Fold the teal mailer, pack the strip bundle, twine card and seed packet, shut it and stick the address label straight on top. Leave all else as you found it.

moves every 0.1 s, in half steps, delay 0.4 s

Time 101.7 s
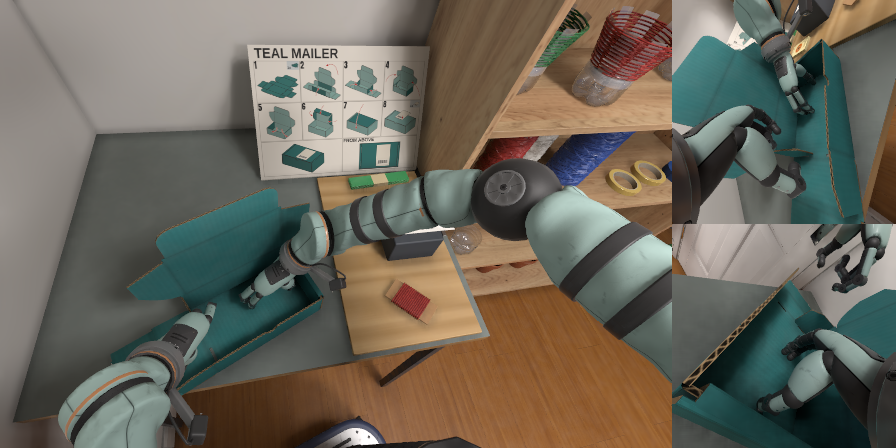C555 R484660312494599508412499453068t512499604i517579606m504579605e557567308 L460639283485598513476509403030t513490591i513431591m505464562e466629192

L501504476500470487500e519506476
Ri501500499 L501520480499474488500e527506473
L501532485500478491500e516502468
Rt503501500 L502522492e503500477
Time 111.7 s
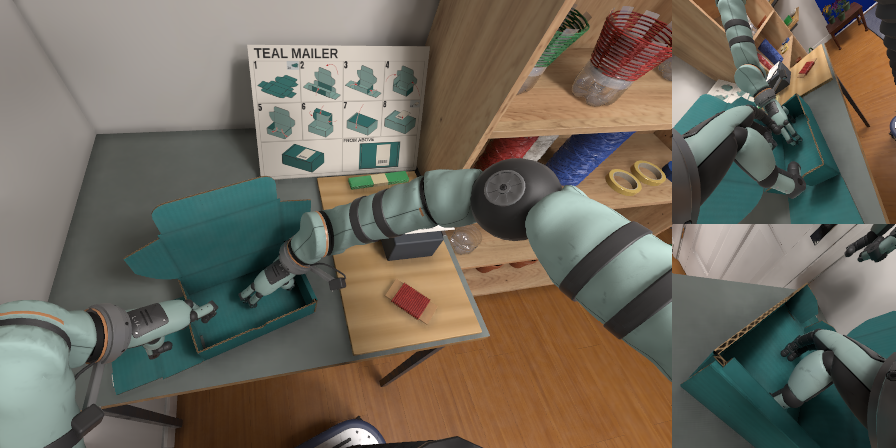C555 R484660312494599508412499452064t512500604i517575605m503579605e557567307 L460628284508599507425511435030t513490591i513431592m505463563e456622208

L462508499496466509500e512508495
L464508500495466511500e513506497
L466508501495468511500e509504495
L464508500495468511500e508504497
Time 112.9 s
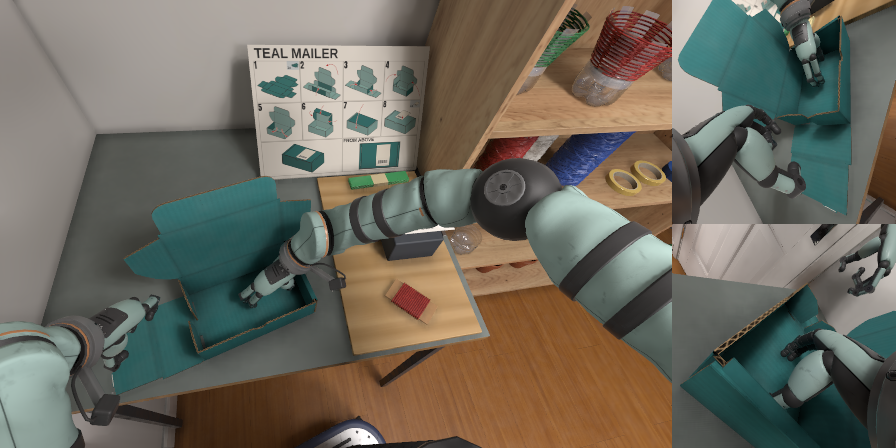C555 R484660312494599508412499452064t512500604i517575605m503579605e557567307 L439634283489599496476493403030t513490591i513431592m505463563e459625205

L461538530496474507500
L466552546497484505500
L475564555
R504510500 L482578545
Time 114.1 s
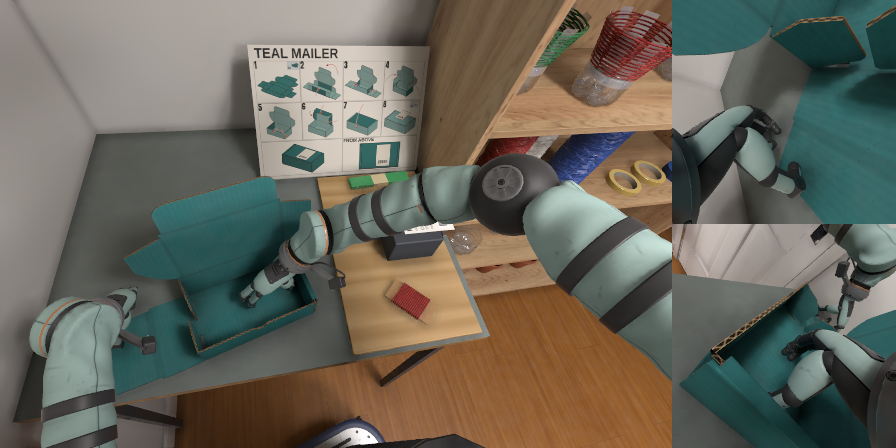C555 R484659313494599508412499452066t512500604i517578605m503579605e557566308 L421662296482597483515486402030t513490591i513431591m505463563e456621212

L508500484500494500500
L512500475498490499500
L514500467498488499500
L515500465500486500500
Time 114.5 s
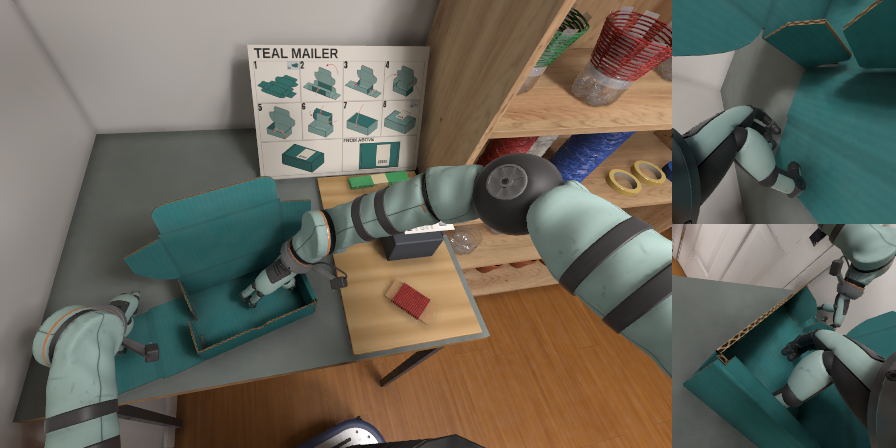C555 R485659313494599508412498453067t512500604i517578605m503579605e558566308 L423662294481597484515487402031t513490591i513431591m505463563e457622209

L517500466498486499500e514512476
L515500474498490499500e503506479
L511500483497494501500e496502485
L503500495498496499500i500501501
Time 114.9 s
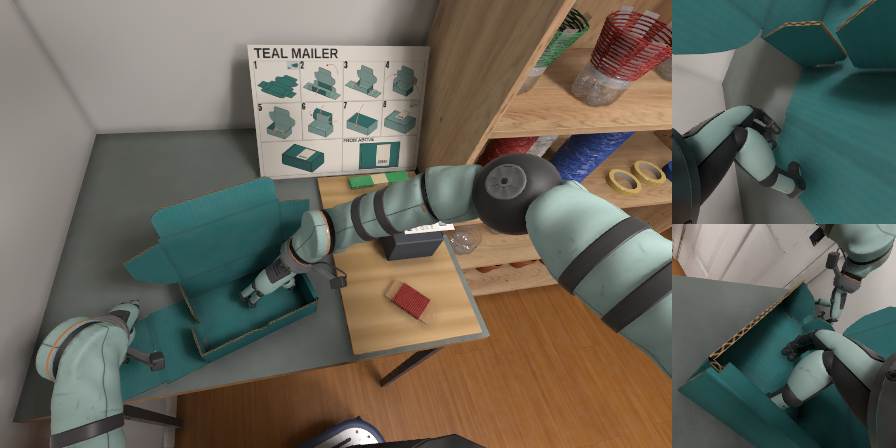C555 R485659313494599508412498453067t512500604i517578605m503579605e558566308 L425662289483597483521487403031t513490591i513431591m505463563e460625205

L499494502501498498500
L504470493507502499500
L511448477517506497500
L520460459525506494500i500500499
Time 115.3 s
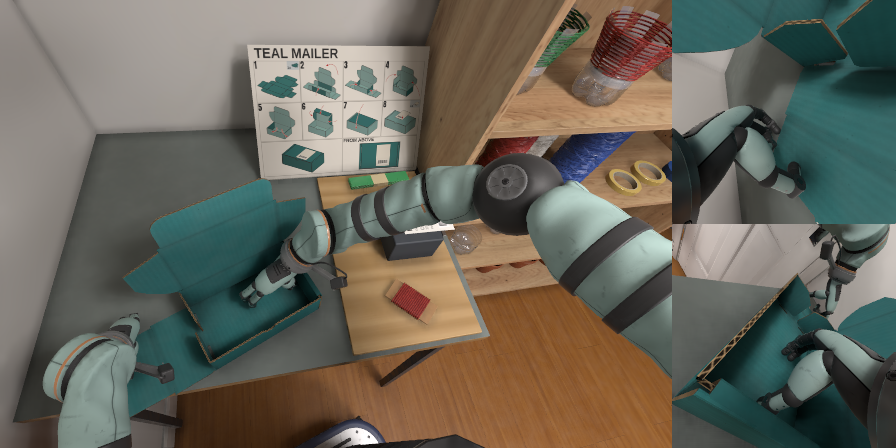C555 R485659313494599508412498453067t512500604i517578605m503579605e558566308 L427662283484597481529487405031t513490591i513431591m505463563e462627200

L527482446530508493500
L529494441535510493500
L530496439535510493500
L531496442535508493500
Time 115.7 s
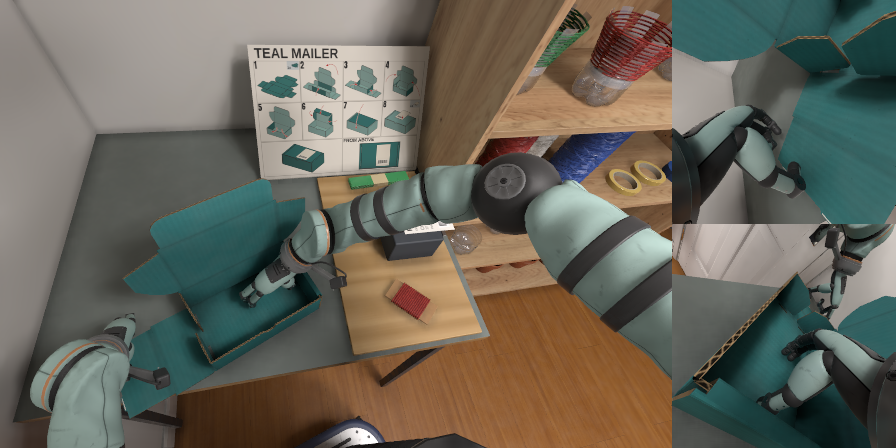C555 R485659313494600508412498452067t512500604i517578605m503579605e558566308 L428657282485598488528493404030t513490591i513432592m505463563e462628196

L528496447533508492500
L519496467521506495500
hold
hold
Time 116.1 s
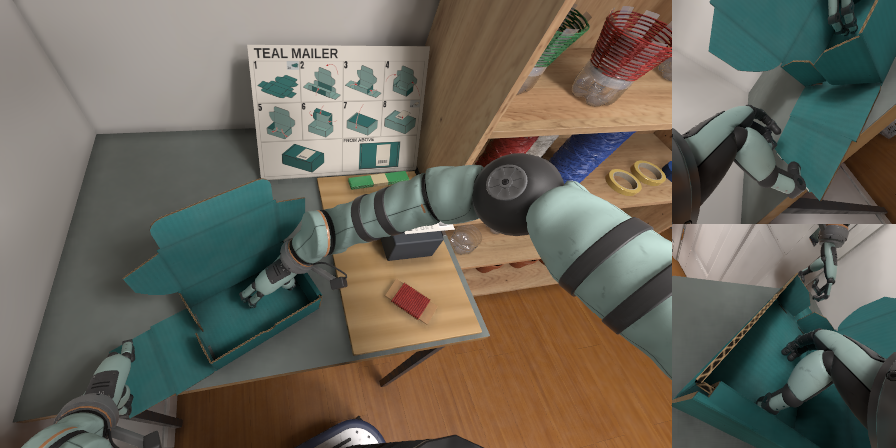C555 R485659312494599508412498453067t512500604i517578605m503579605e558566308 L434655270490599513522515404030t513490591i513432591m505463563e466629175

hold
hold
hold
R504496497 L504496496
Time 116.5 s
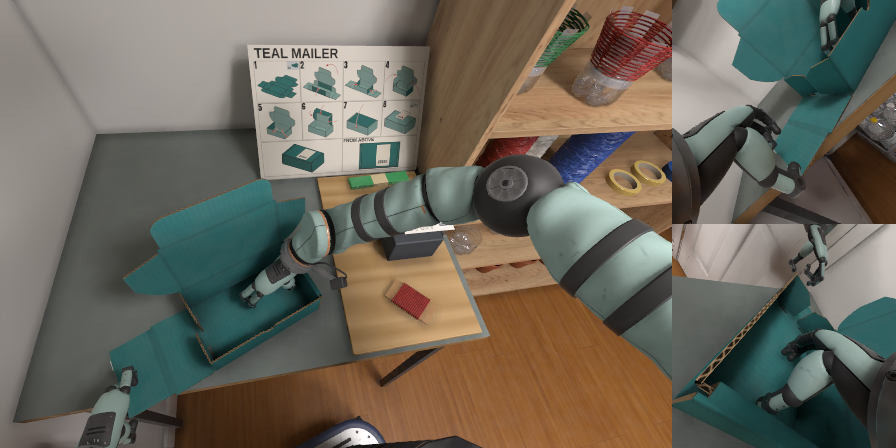C555 R485659312494599508412498453067t512500604i517578605m503579605e558566308 L438654264494596529519529406030t513490591i513432591m505463563e469627161

R504496497 L504494496
hold
R503496499
hold
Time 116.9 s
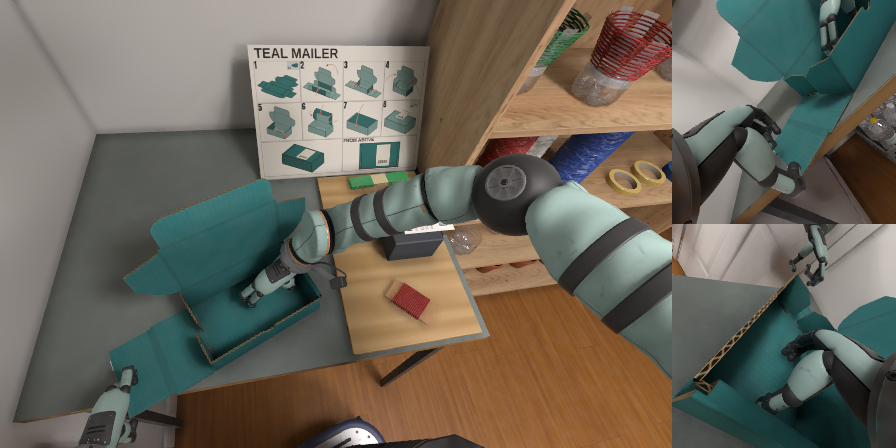C555 R485659313494599508412498453067t512500604i517578605m503579605e558566308 L438654264494596529519529406030t513490591i513432591m505463563e469627161

hold
R498504499 L499514502
R494510499500498500500 L497530505500502500500
R496512498 L498528504
R501518498 L500522500502502501500
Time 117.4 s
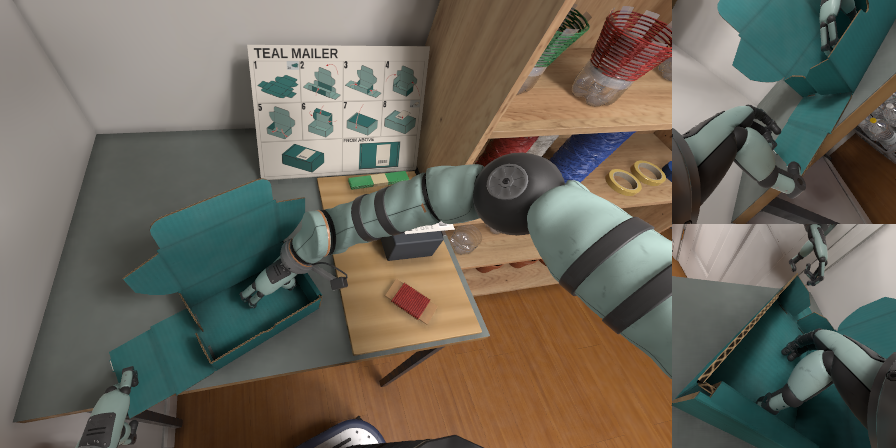C555 R485659312494599508412498453067t512500604i517578605m503579605e558566308 L438654263494596529519529406030t513490591i513432591m505463563e469627161

R503518499t499503501i501501501 L500522504505500503500
Rt499504501 L496524509510500503500
Rt500505501 L489516517508500502500
R502520501500498500500t500505501i502502500 L485504522506500501500
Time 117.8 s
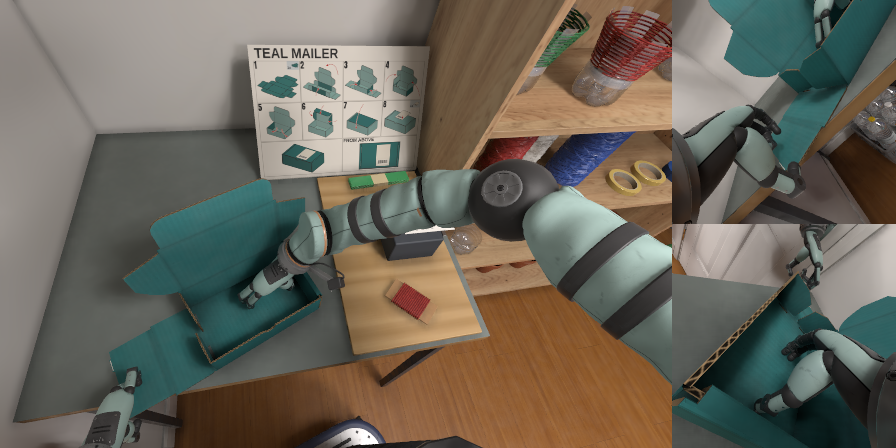C555 R484660312494600508412499452069t513497604i517578605m503579605e556567307 L438659264495596529518529406030t513490591i513432591m505463563e469627162

Rt500505501 L487488518500500500500
Rt499506501 L494472513496502498500
L500464513494510499500e477496511
Rt499507500i502503499 L505458518491518500500
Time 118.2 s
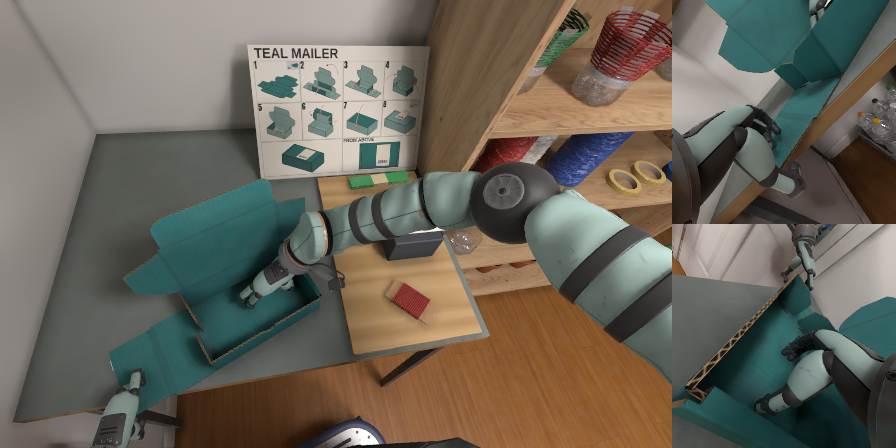C555 R484660312494599508412498452069t513497604i517578606m503579605e557567307 L437664265493594533517534408030t513490591i513432591m505463563e468627162

L514442522491526500500
L520432523492528498500
Rt498508501i502502500 L514454516495518497500
hold
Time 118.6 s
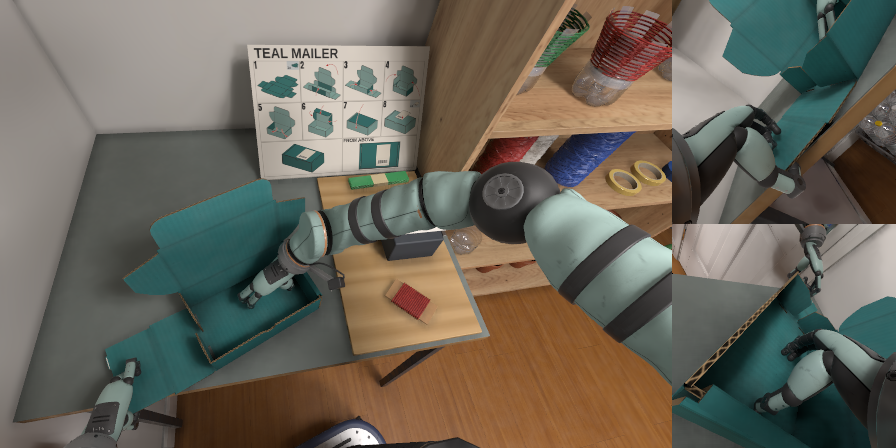C555 R484660312494599508412499452069t513497604i517578606m503579605e556567307 L436659269495594533514533407030t513490591i513432591m505463563e464627165

Rm501501500
Rt498508501
Rt497509501 L504494506498504499500
Ri503502501 L520468519496514500500
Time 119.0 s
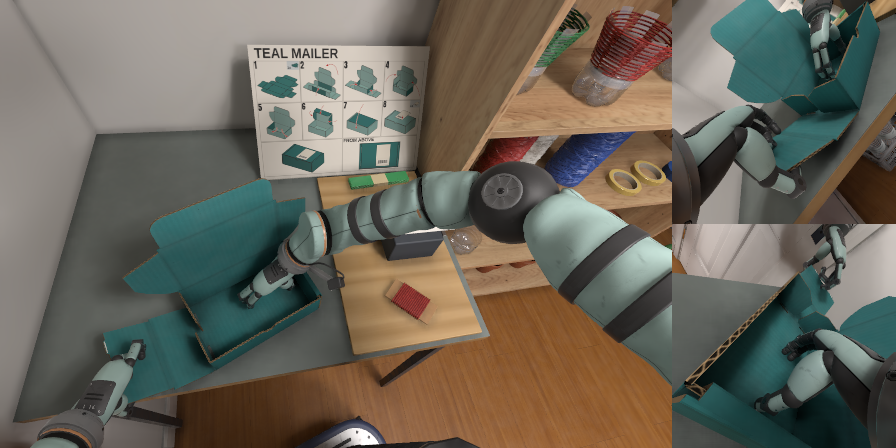C555 R484660312494599508412499452069t514498604i517579605m503579605e556567307 L439648272500596528498528404031t513491591i513432591m505463563e453623168

L540444531493526501500t500499500
Rt497510501 L553442537490530502500t500499500e456480554
L558450540490532502500e463482562
L565460541494532499500e471486564
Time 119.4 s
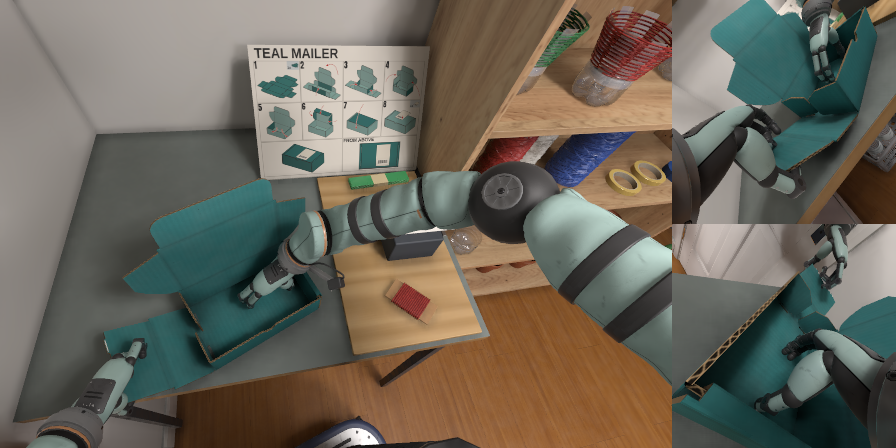C555 R484660312494599508412499452069t514498604i517579605m504580605e556567307 L439647273501596528497528404031t513491591i513432591m505463563e452622169

L568468543498532499500e482490565
Rt496510501 L574482545498532499500e494496566
Ri503501499 L577494547498532499500e506498570
L569508541500532500500e511502559
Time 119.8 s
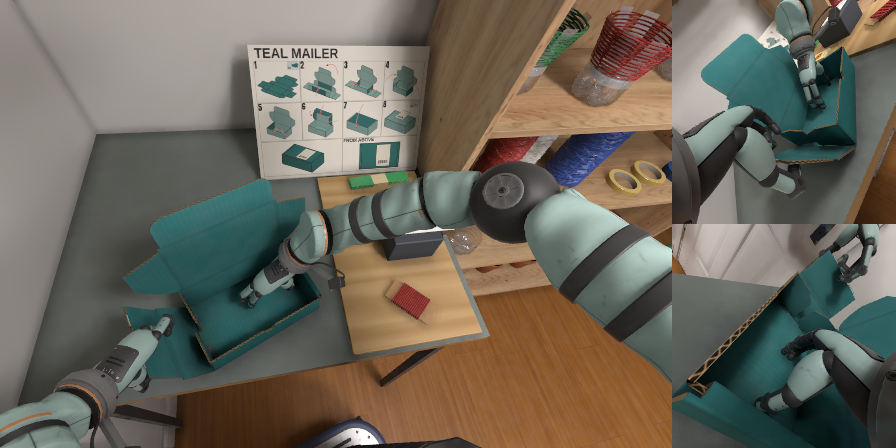C555 R484660313494600508412499452069t514498604i518580606m504580605e556567307 L451636280505598521476522405030t513490591i513432591m505463563e443618179

Rt496511501 L556522532501532498500e514502545
L544536524501532498500e516504535
Ri502501500 L530538515500530500500
Rt495512501 L496504496497522501500
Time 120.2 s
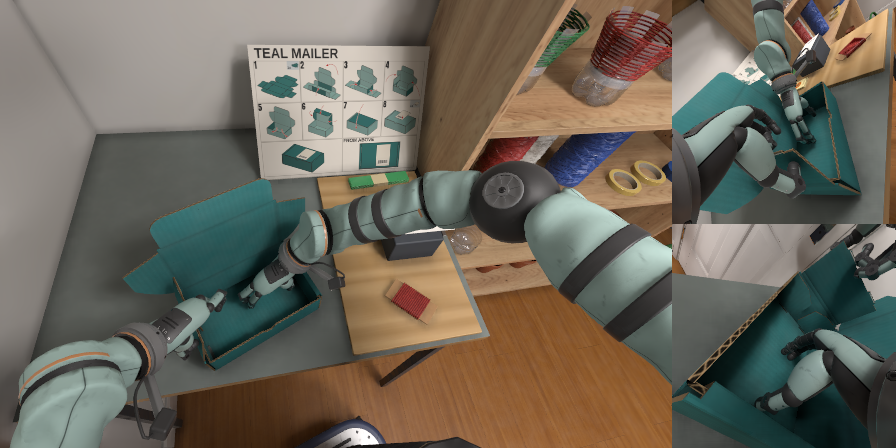C555 R484660313494600508412499452069t514498604i518579606m504580605e556567307 L467632289509598518454520414030t512490591i513432591m505463563e441617194

L460466478496512504500
L443456467495508506500
Rm499499500 L439460465493508505500
Rt495512500i502500500 L441466471493508505500t501501499
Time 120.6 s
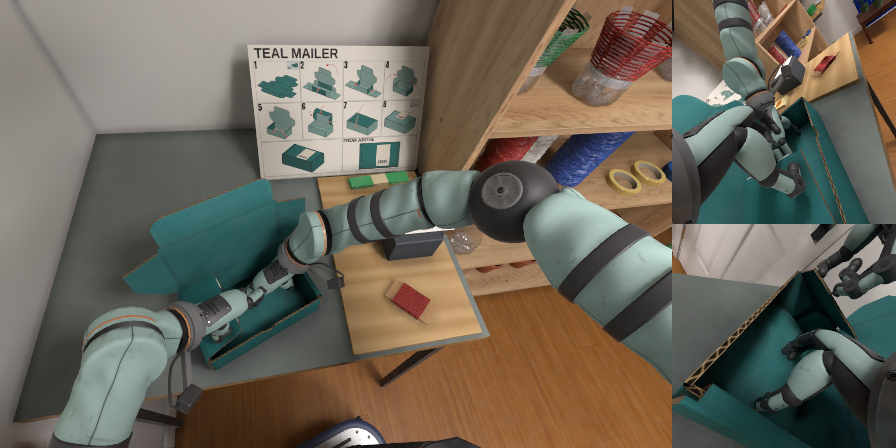C555 R484660313495600508412499453069t514498605i518580605m504580605e556567307 L477639294513598515434520428030t512490591i513432591m505463563e444617203

Ri502499501 L445472475493508505500e468468489
L464482487496506504500t500501500
hold
Rt494513500 Lt499500500
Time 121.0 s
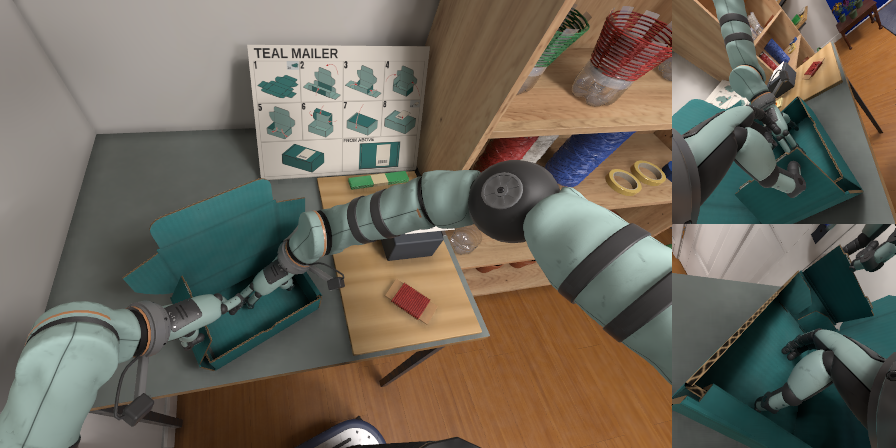C555 R484660313495600509412500453069t513499605i518580605m504580605e556567307 L467631287511599511427515433030t513490591i513432591m505463563e434610200

hold
hold
Ri502498500
L497500501
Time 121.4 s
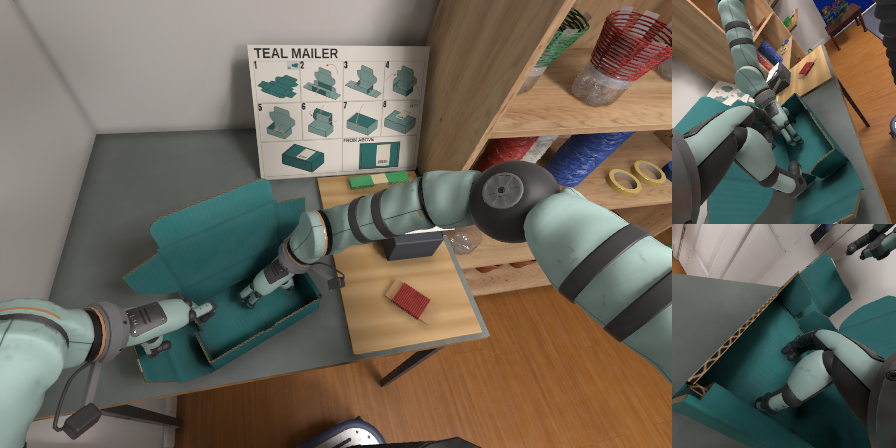C555 R484660313495600508412499453069t513499604i518580605m503579605e556567307 L459628284508599508424511436030t513490591i513432591m505463563e430605198

L494502504
L496502504
Rt494514500
Ri502498501
hold
Ri502497501
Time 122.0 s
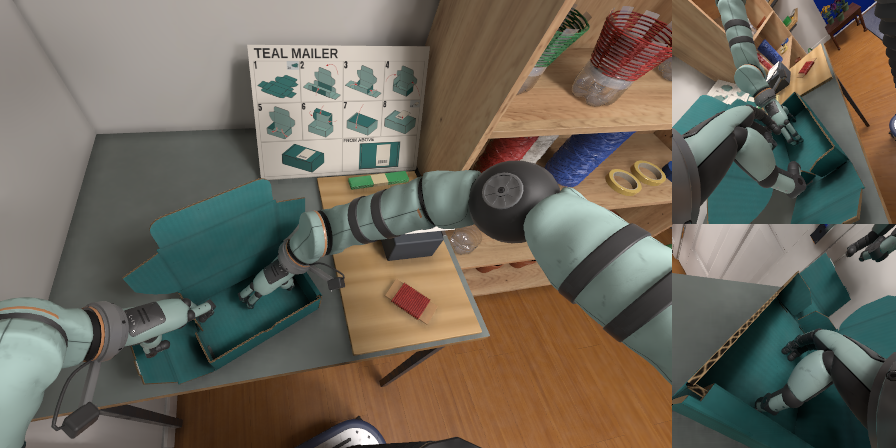C555 R484660313495600508412499453069t513498604i518580605m503579605e556567307 L459628284508599507424511435030t513490591i513432591m505463563e429605198

Rt495514501 Le523526507
Le550548516
Rt495513501 Le564552520
Le568548525
Rt496513500 Le570542530
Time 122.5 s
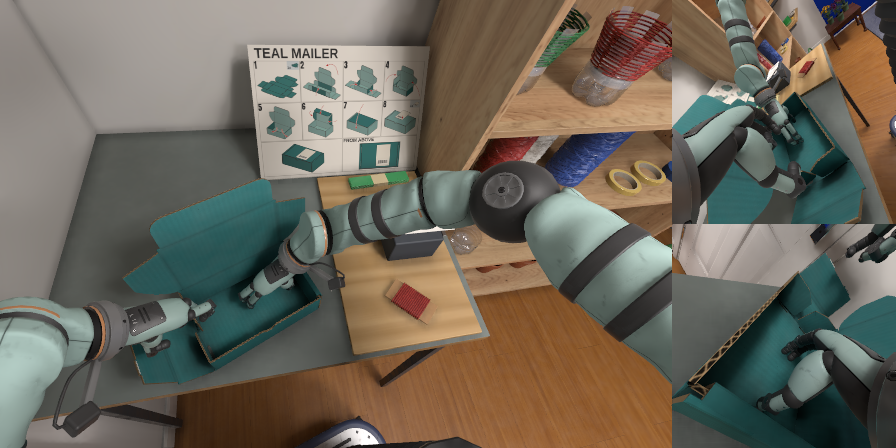C555 R484660313494600508412499453068t512500604i518580605m503579605e556567307 L459628284508599507424511436030t513490591i513432591m505463563e430605199

Le555530525
Rt497512500i501497500
hold
Rt498511501i501496501
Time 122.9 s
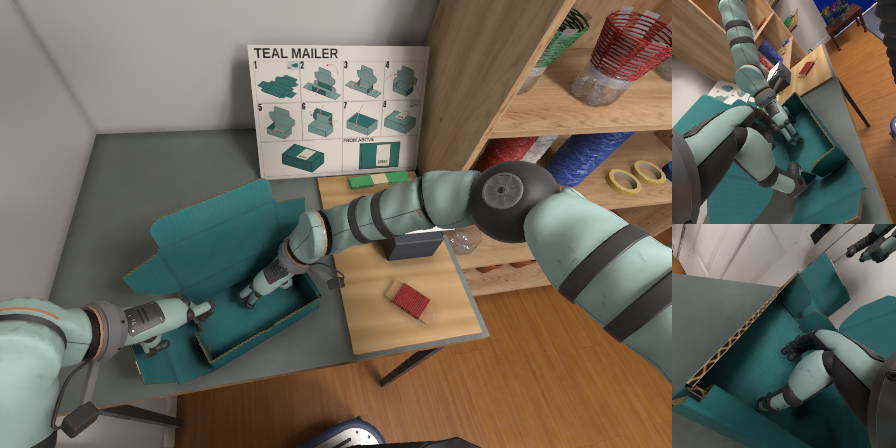C555 R484660312495599508412499453067t511500605i518580605m503579605e556567307 L459628284508599508424511436030t513490591i513432591m505463563e442616202

hold
Rt499510501
Rt500510500 Lt500501502i500498503m500500502
Lt502505508i501492510m499498514
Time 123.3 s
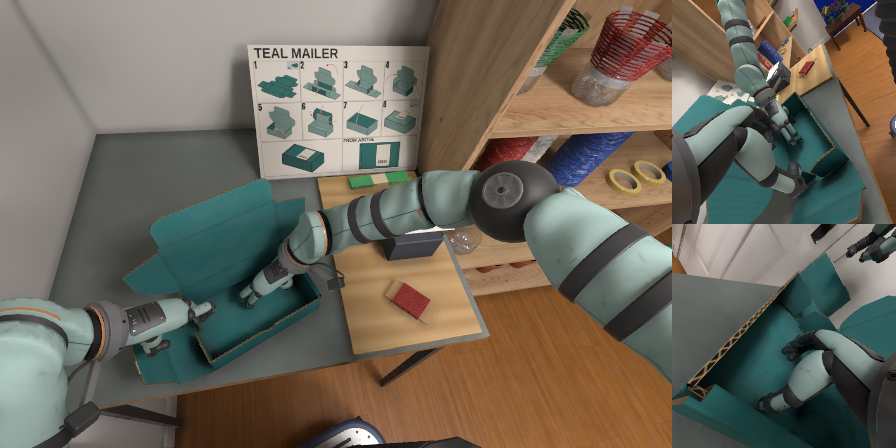C555 R484660312495599509412499452066t510501604i518580605m503579605e556567307 L459628284508599508424511436030t513490591i513432591m505463563e449620205

Rt501509500 Lt501512512i502485513m498485532
Lt499517510i504484509m498458538
Ri502496500 Lt501515505i504489503m499454528
Rt502508501 Lt500509501i503495500m500462511
Lt500503500m500481501
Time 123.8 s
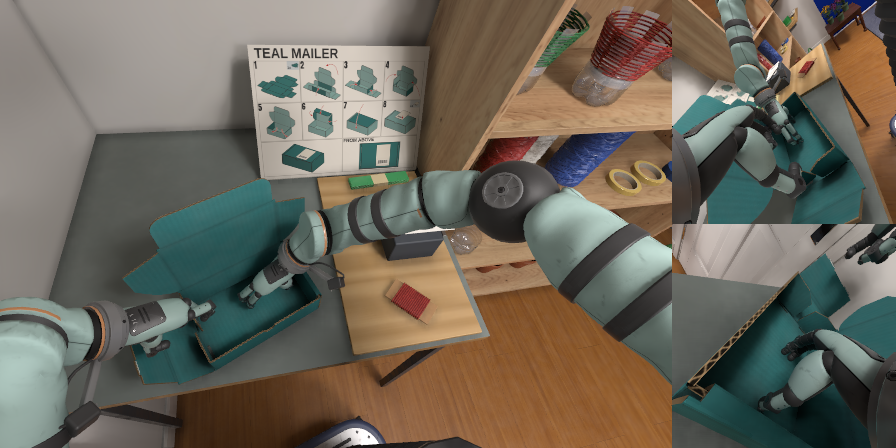C555 R484660313494599508412499452066t510501605i518580606m503579605e556567307 L459628284508599507424511436033t513492593i513428595m505463567e449620205

Rt502508501 Lt499501500m500492499
Rt502508501
Rt503508501 L497498501t499498501i500505502m500501500
L470500488498502508500t499493501i500511501m500508500
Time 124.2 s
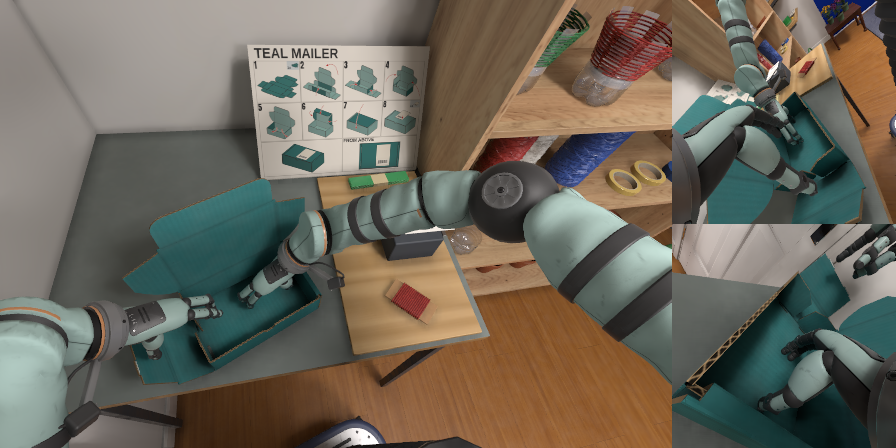C555 R484660313494599508412499452066t511500604i518579605m503579605e556567307 L459628284508599507424511436081t514510603i517411604m503419606e449620205

Ri501497501 L435502473496506518500t500488501i500514501m500512500e467484481
Rt503508501 L418504464494508522500t500488501m500512500e461480479
L412504461495508524500i500503499m500505500e461478476
Rt504508501 L414504462495510524500t500501500i500501500m500501500e463478475
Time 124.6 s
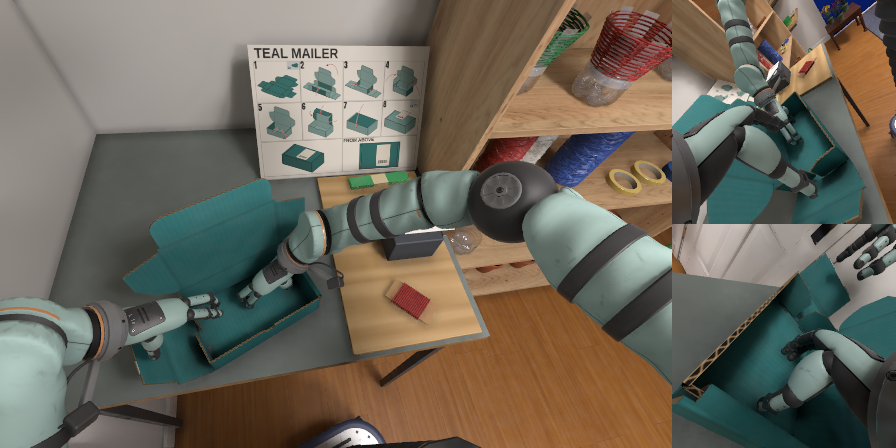C555 R484660313494599508412499452067t511500604i518579605m503579605e556567307 L458628284508599507424511435081t513510603i517411604m503411605e449620205

Rt504507501i500497501 L417504464494508522500t500495500i500508500m500503500e469480478
L444502477497504516500t500503499i501500500m500502500
L479500492498502508500t500501499i500498500m500501500
Rt505507501 Lt500503499i500496500
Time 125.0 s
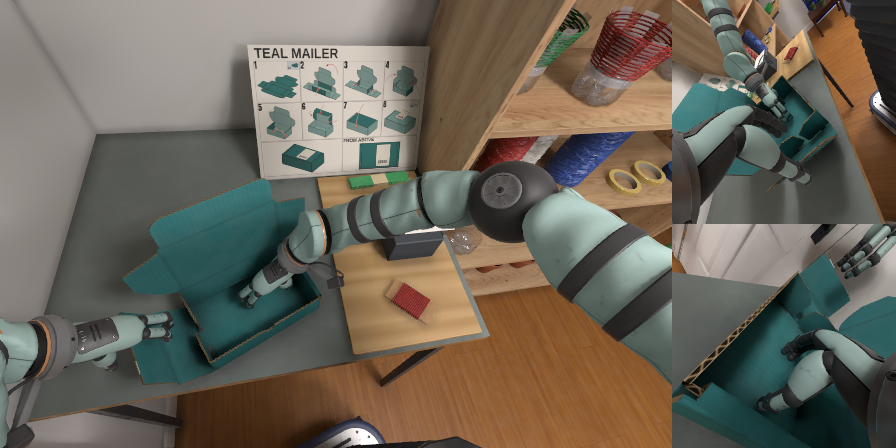C555 R484660313494599508412499452066t511500604i518579605m503579605e556567307 L441629277493600504420497440060t513497606i517425605m503424605e441616201

Ri500497500 Lt500499499
Lt500495500i500505500m500503500
Lt501482500i500512500m500507500
Rt506507501 Lt500499500i500499500m501500500
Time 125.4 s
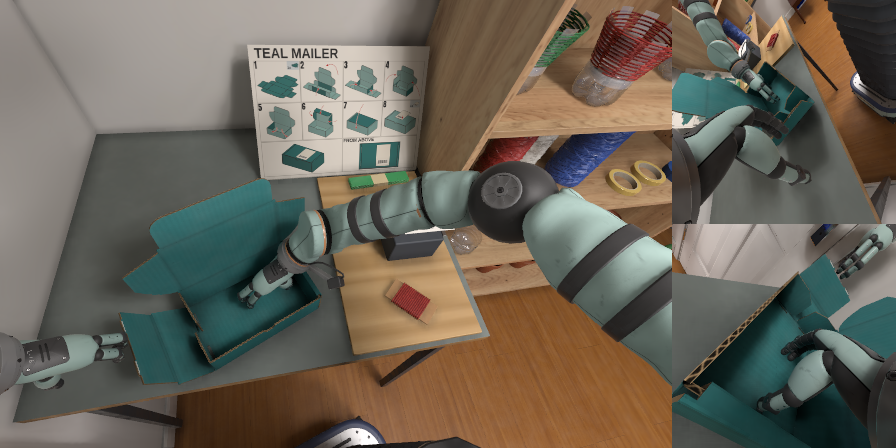C555 R484660313494599508413499452066t511500604i518579606m503579605e556567307 L429630271482598503419486443059t513498605i518427605m503425605e437613197

L504498502m500497500
Rt506507501i500498500 Lt499508499
hold
Rt507506501 Lt500502500
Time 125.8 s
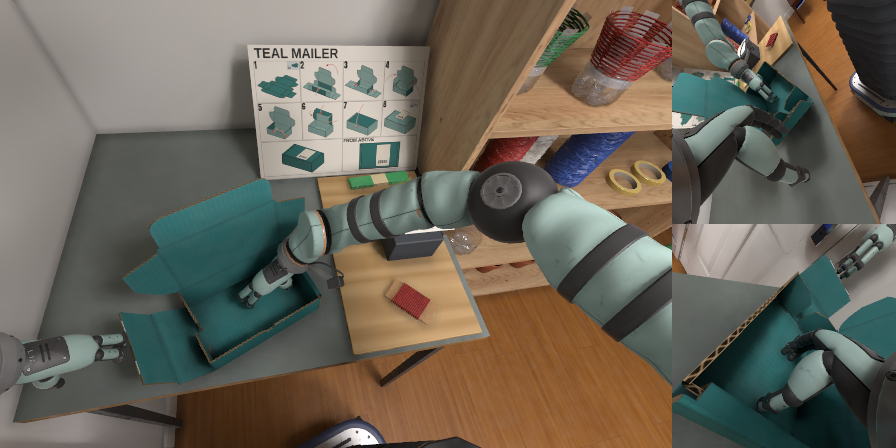C555 R483660313494599508413499451067t511500604i518579605m503579605e556567307 L429630271481598502419486443051t513493605i518430605m503428605e437613197

hold
Ri500498501 L503508504503500495500
L508534511510500485500
L522542522516500477500
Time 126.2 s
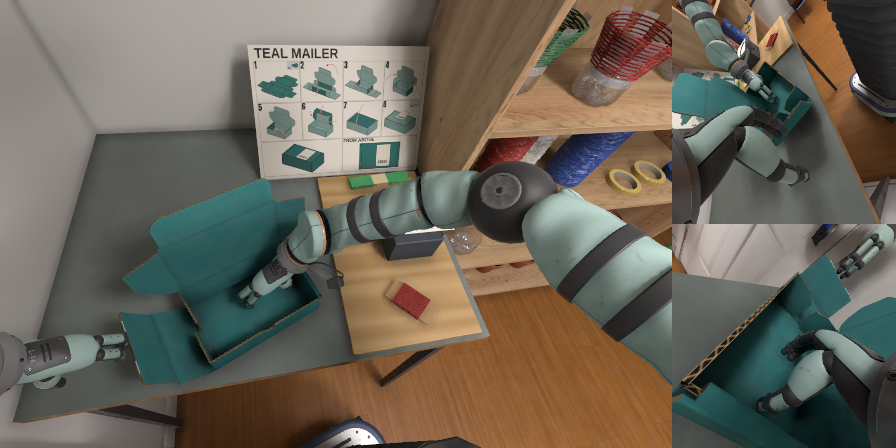C555 R483660313494599508413499451067t512500604i518579605m503579605e556567307 L429630271481598502419486443058t512496604i518426605m503425605e437613197

Rt507506501 L550510538520500474500e548528521
L566488546520500472500e546524525
Rt508506501 L555496538520500472500e542522519
Ri500499500 L540510528521500470500m500499500e544522510
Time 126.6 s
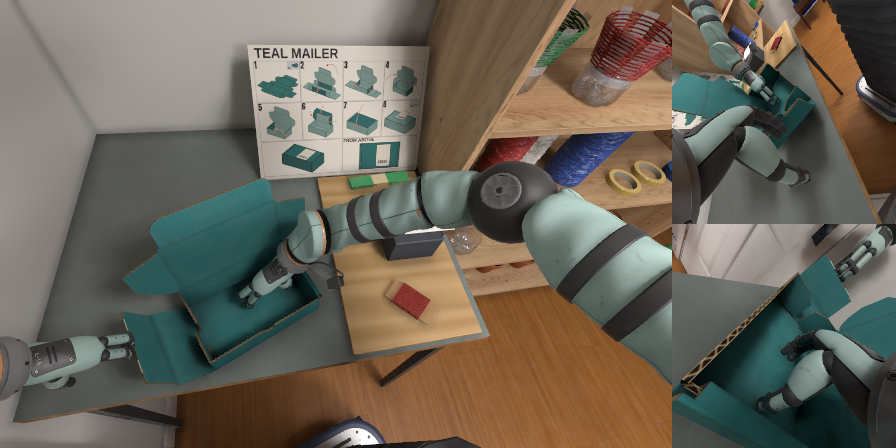C555 R483660313494599508413499451067t512500604i518579605m503579605e556567307 L431635273490599507418496443058t513496605i518425605m504426605e440615197

L531518522521500470500e543520508
L527524518520500472500e541518507
L525528517520500472500e537516507
Rt508505501 L525530517518500473500e524510501
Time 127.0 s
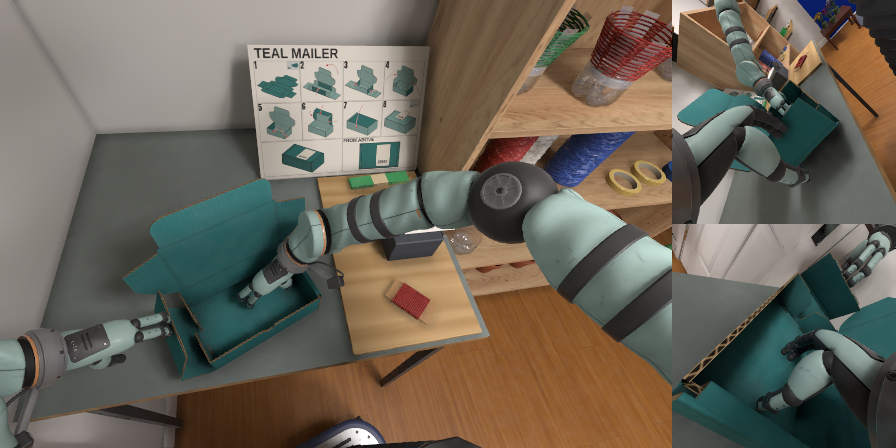C555 R483660313494599508413499451066t512500605i518579606m503579605e556567307 L443635281511597523420522444059t513496605i518425605m503425605e449621202

L523530516515500478500e513506497
L523526516508500488500e506502496
Ri499499500 L527518518499500502500e502502496
L528508520491500513500
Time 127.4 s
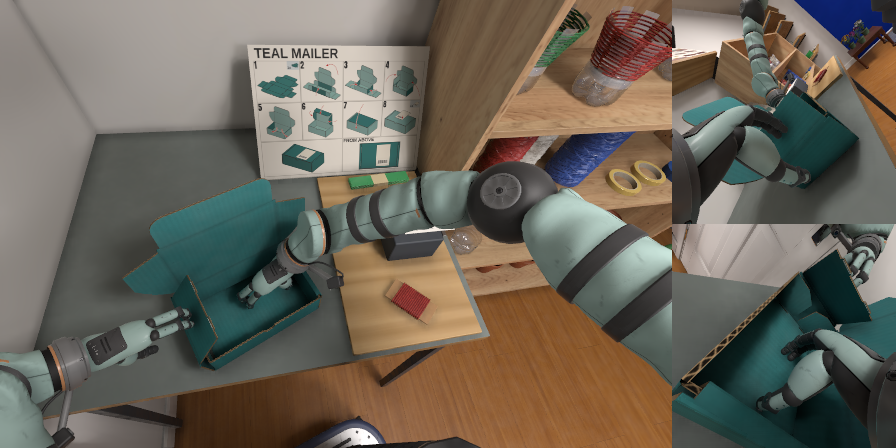C555 R483660313494599509413499451067t512500605i518579605m503579605e556567307 L450641286532587538428548450059t513496605i518425605m503425605e458625203

Rt509505500 L528504520486498520500i501499500
L527502522486500524500
Ri499500501 L521502526486502524500
L512504526487502522500
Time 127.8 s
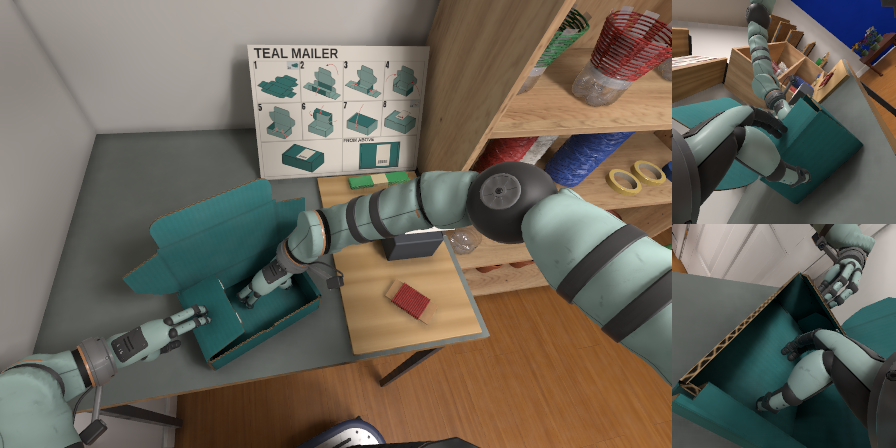C555 R483660313494599509413499451067t512499605i518578605m503579605e556567307 L455646289537584540431554452059t513496605i517425605m503425605e460625203

Rt509504501 L507504517491500518500
L505504507494500513500e493496501
hold
Rt510503501 Lt500499500i499501500
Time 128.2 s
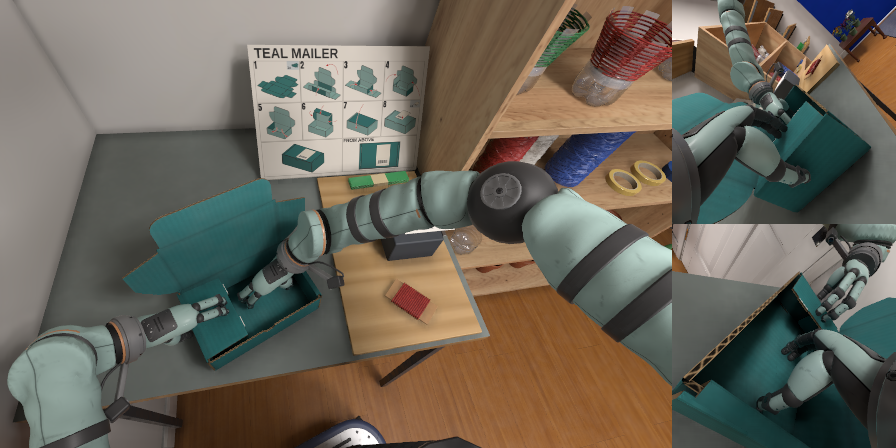C555 R484660313494599508413499451067t512500604i518579605m503579605e556567307 L459647294522593531423536447059t513496605i518424605m503425605e460625206

Lt500495500i499504500m500502500
Ri499500499 Lt500491500i499507500m500503500
L502502501499498502500t500483500i500511500m500506500
L501508498497496510500t501472497i500518499m500509499
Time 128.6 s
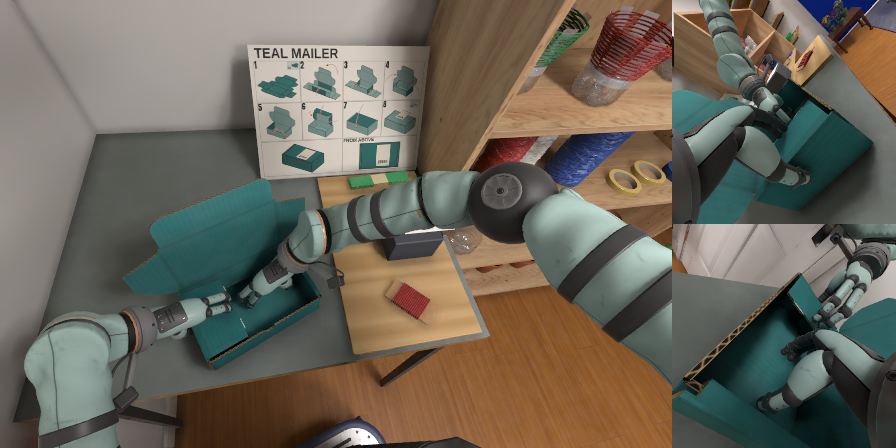C555 R484660313494599508413499451066t512500605i518579606m503579605e556567307 L460648295515595527420528446061t513498605i518424605m503425605e459624207

L501512498498496517500t502464493i500521497m500510498
L503516499498498517500t503467493
Rt510504500 L504518500499498515500t504464488i500519494m500512497
Ri500502500 L505518503503498513500t505465488i500517495m500512498
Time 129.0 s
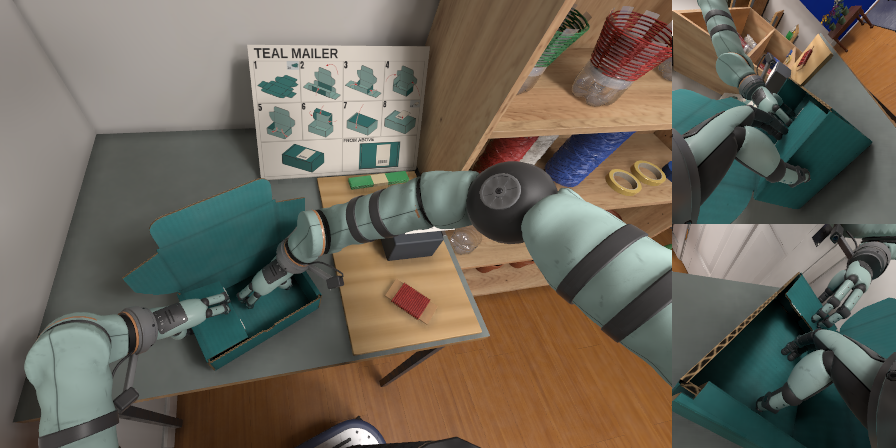C555 R483660312494599509413499451067t512499605i518578605m503579605e556567307 L460648295513595527420526445052t512494605i517431605m503429605e459624207

Rt511504500 L505520503505500507500t505468489
L505522503507500504500t505472490
Ri500504500 L504522502509500500500e505506480
Rt508506501i500504500 L502528501509500500500e500506478
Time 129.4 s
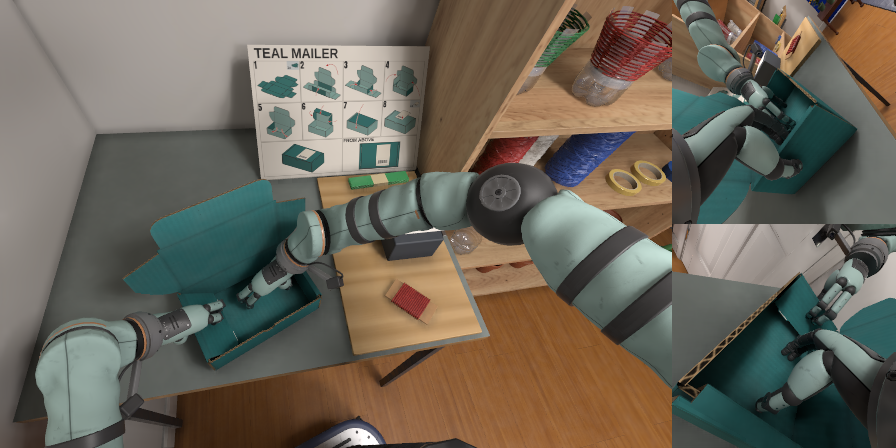C555 R483660312494599509413499451067t512498605i517578605m503579605e556567307 L458651293499596527419515443024t511481603i518447603m503442602e460625205

Ri500505500 L500532500509500500500t506477491e505506480
Rt508506501i501505500 L498532499509500500500e511508483
Rt508506501 L496532498506500501500
Ri501505500 L496532498504500500500
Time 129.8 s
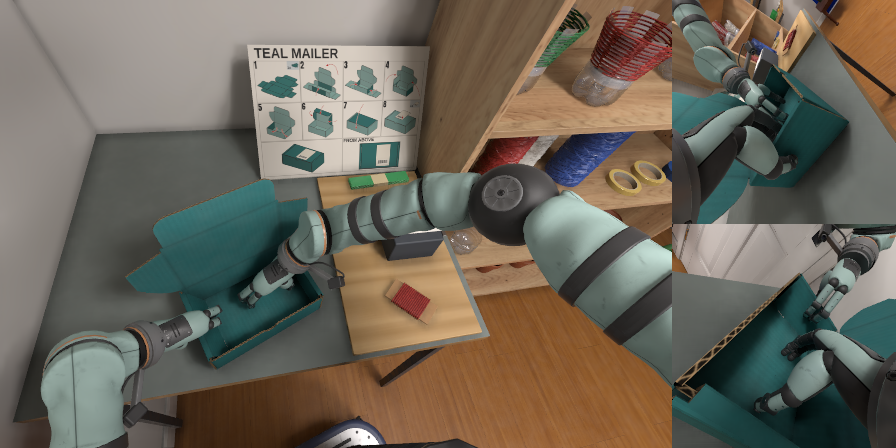C555 R484660313494599509413499451068t514498604i517577605m503579605e556568307 L457652293496594533419516443014t509475602i518449603m503448602e461626202

L494530499503500499500
L492528498502500496500
Ri501504499 L492526498
L492524498
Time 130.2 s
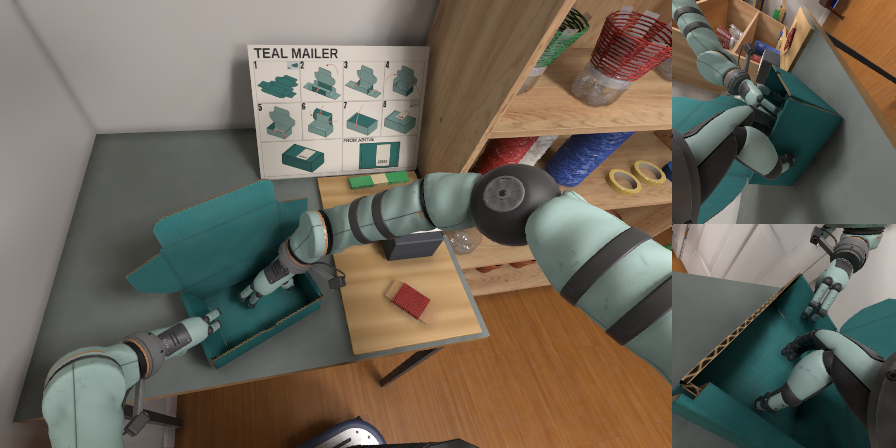C555 R484660313494599509413499451067t514499605i517578606m503579605e556568307 L457653292495591540419520444014t508472601i518445603m503445602e462627198

Ri501502499 L491524500
Rt507505501i501501500 L489522504t507484494i499518494
L489520504
Ri501500500 L489520504
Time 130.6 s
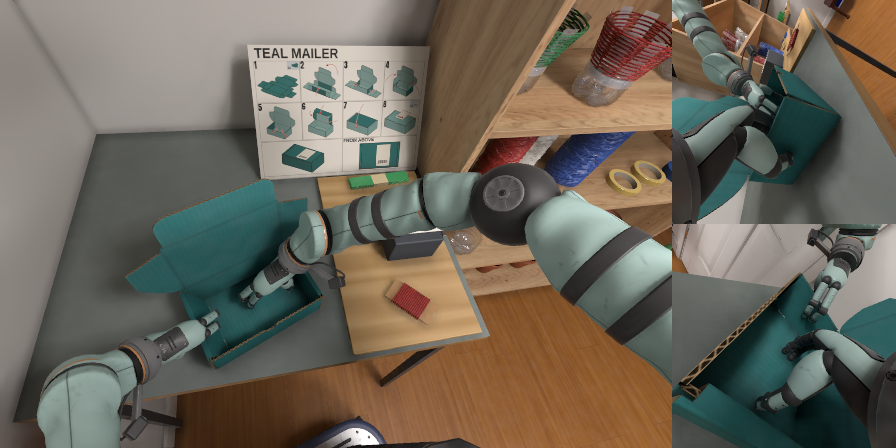C555 R484660313494599509413499451069t513499605i517581605m503579605e556567307 L456654292497590543420524445014t508469600i518442604m503442603e463628196

hold
hold
Ri502499500 L489506504499500497500
L490496502501500494500
Rt507505500 L492494503505500489500t506480492i499522493m500512498
